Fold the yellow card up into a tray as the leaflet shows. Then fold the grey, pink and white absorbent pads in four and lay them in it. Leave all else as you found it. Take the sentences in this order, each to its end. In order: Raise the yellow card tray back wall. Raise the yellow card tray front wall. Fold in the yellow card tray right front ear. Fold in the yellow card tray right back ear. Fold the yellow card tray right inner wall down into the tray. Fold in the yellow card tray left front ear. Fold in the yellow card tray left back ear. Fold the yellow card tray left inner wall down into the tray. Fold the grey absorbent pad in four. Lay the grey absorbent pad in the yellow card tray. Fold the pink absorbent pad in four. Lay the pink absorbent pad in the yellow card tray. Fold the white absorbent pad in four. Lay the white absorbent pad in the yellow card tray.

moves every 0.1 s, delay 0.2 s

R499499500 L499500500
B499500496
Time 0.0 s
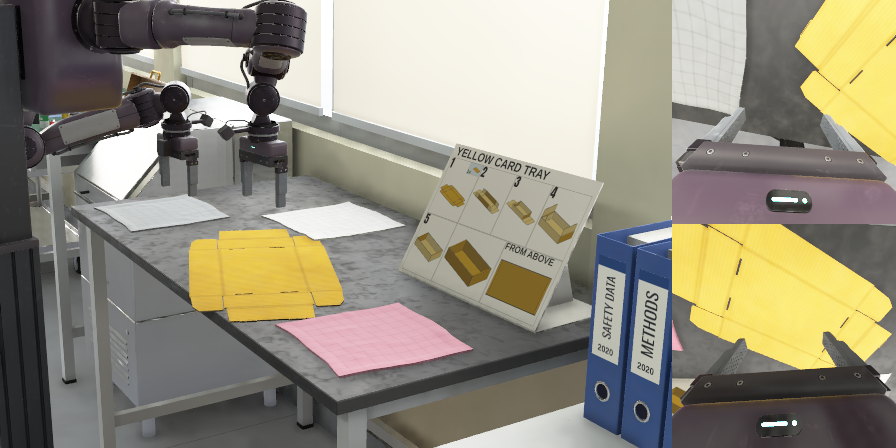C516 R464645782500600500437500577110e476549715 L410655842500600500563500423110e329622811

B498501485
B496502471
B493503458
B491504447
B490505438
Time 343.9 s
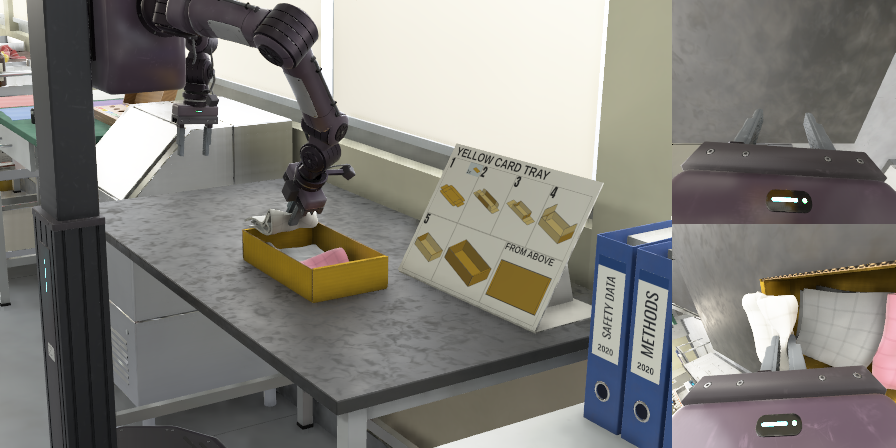C516 R477662801469579552541561432011e479552715 L409649913493600496414491449059e354544938

R506511487503501502500
R505509489
R504508490502500501500
R504507492502500501500
R503506493502500501500
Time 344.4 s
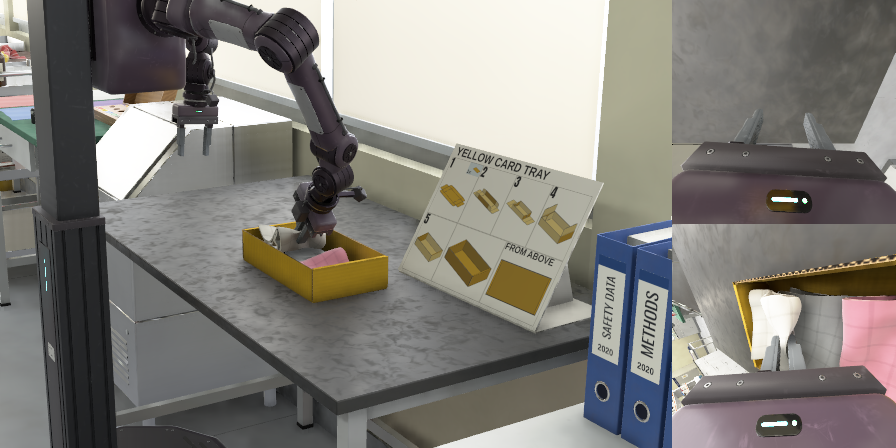C516 R482669793466575557538566435011e479554716 L409649913493600496414491449059e354544938

R502504495
R501502497501500500500
R500501498
hold
hold
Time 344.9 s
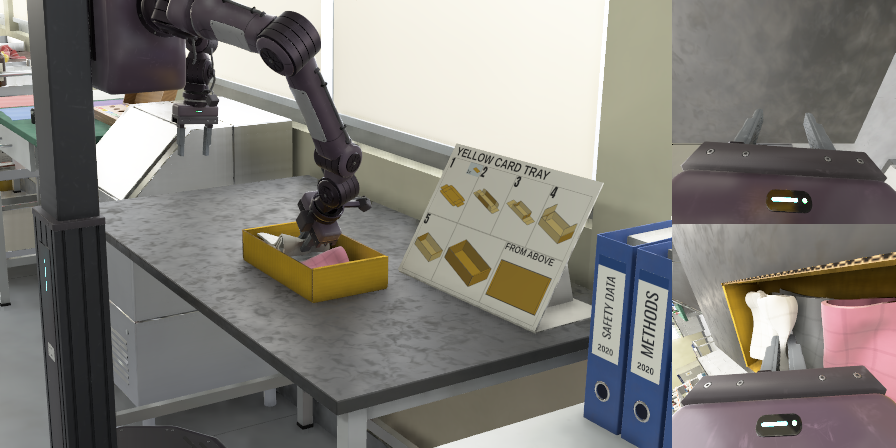C516 R484672790465573559537568437011e480555717 L409649913493600496414491449059e354544938

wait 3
R499499501
hold
hold
R499499500
hold
R499499500500500500525
hold
hold
R498498501
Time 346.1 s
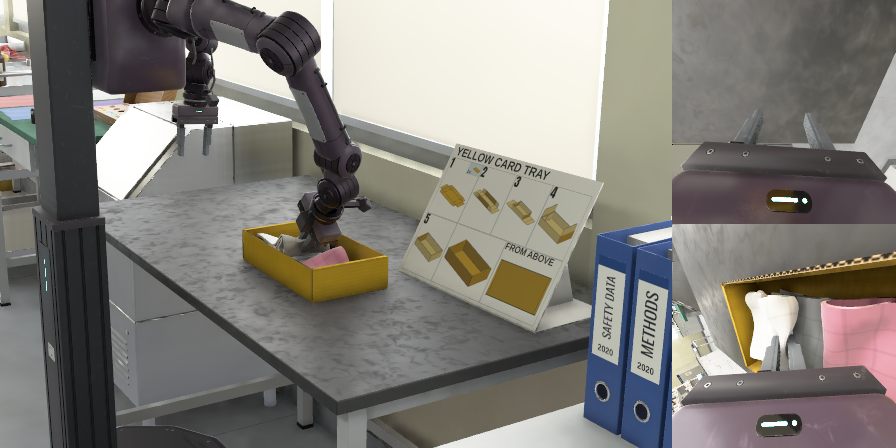C516 R484672790465574558537568437011e480555717 L409649913493600496414491449059e354544938

R498496502
R498495503
R498494502
R500491498
R503488493
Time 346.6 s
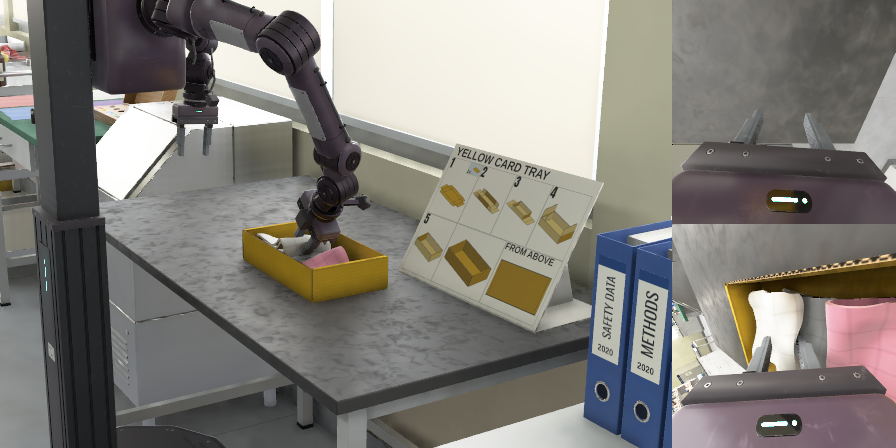C516 R484671791465573558537568437036e479555717 L409649913493600496414491449059e354544938

R505484488
R506482486
R506479487
R505476489500500500506
R504479490497500498500
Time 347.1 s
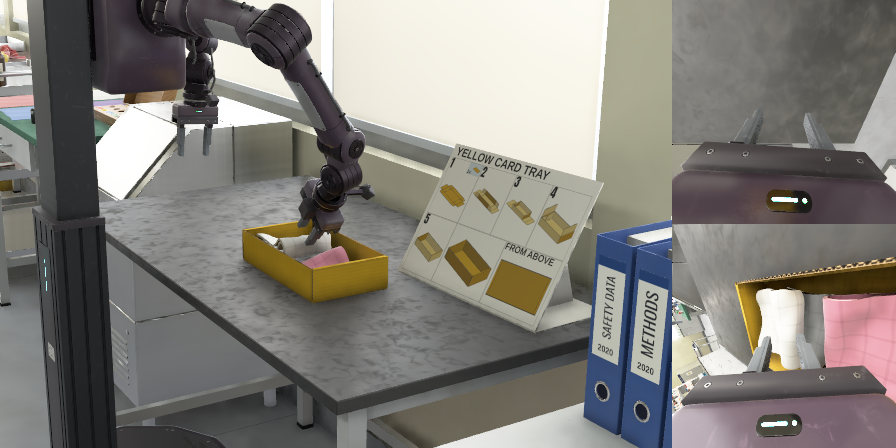C516 R486664787466573558537568437036e475551712 L409649913493600496414491449059e354544938

R503482489494500497513
R503480487491500495500
R503478485489499494508
R503477485489499494500
R503478485490500495504
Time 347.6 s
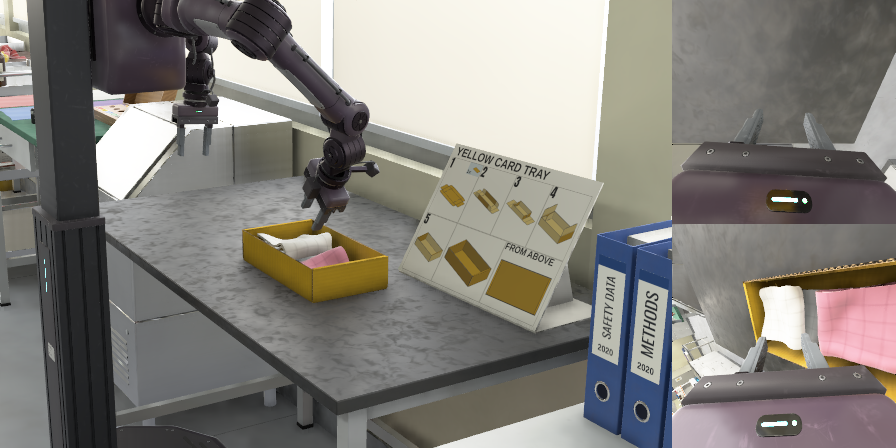C516 R489652780470580552540560431049e466547705 L409649913493600496414491449059e354544938

R502481487492500495500
R501486491494500496500
R500492495496500498500
hold
hold
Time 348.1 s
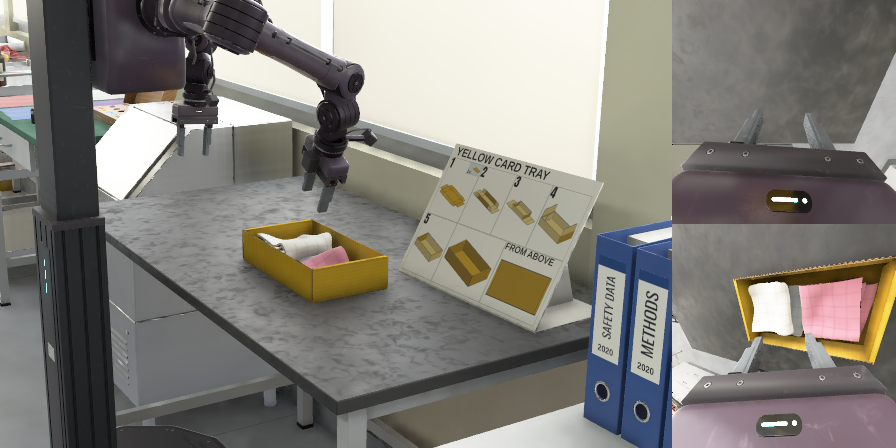C516 R491641773479590538546543422060e458545700 L409649913493600496414491449059e354544938

hold
R499500500
hold
hold
hold
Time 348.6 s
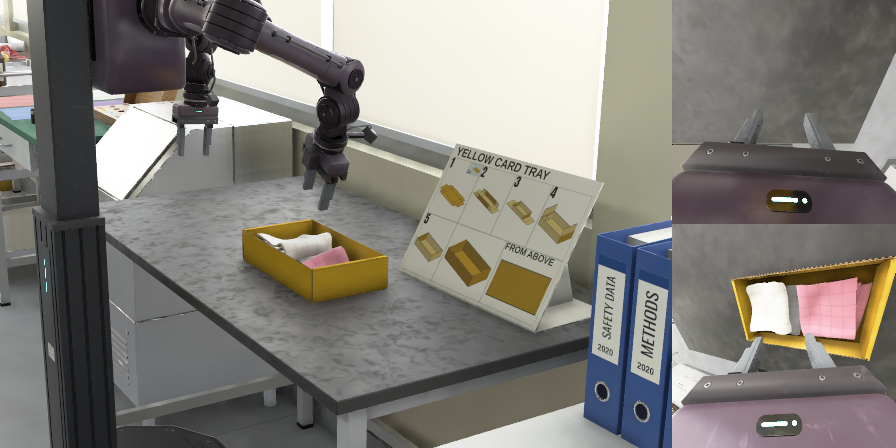C516 R491641773479591536546542422060e458545700 L409649913493600496414491449059e354544938

hold
hold
hold
hold
hold
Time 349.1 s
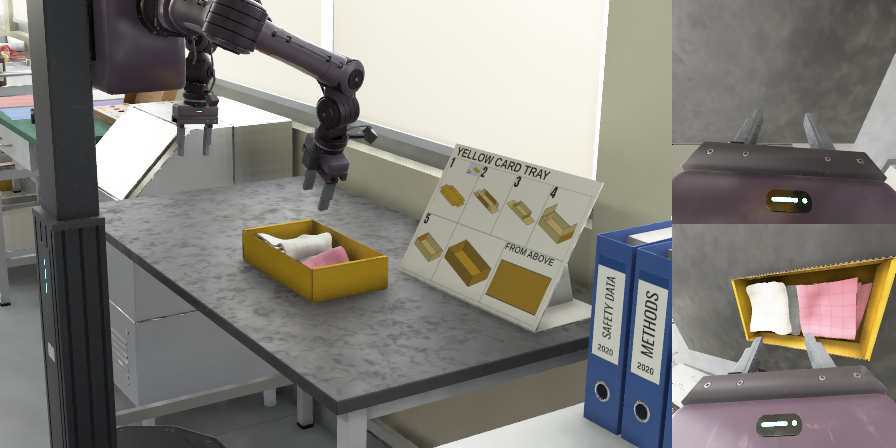C516 R491641773479591536546542422060e458545700 L409649913493600496414491449059e354544938

done
